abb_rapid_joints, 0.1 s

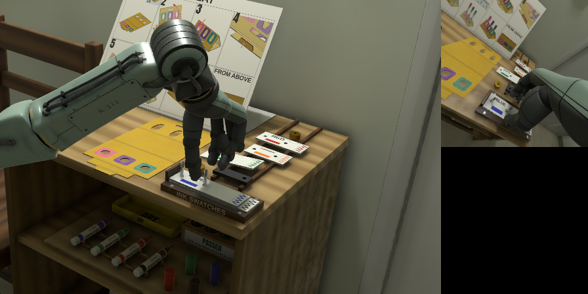R joints 40 13 111 28 -98 -42, 527 -235 62, 0 -1 -100, 98 21 0, 45, tips 19 24 149, 30 88 150, 8 88 150, -14 49 80. Torso joints 584. Camera -122 -898 537, 65 63 -43, 73 -68 9
MoveAbsJ [39.8,13.0,111.5,28.0,-98.2,-41.7], vmax, fine, tool0;
g_MoveTo 44.9;
Set_thumb [19.2,24.0,148.6];
Set_index [30.5,87.6,150.2];
Set_middle [7.9,88.3,149.6];
Set_ring [-13.6,48.6,79.5];
Set_torso [584.2];

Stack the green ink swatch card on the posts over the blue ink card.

MoveAbsJ [36.2,15.2,112.3,25.4,-99.0,-38.7], vmax, fine, tool0;
g_MoveTo 45.2;
Set_thumb [19.6,24.4,148.7];
Set_middle [8.2,88.4,149.6];
Set_ring [-13.6,48.2,79.0];
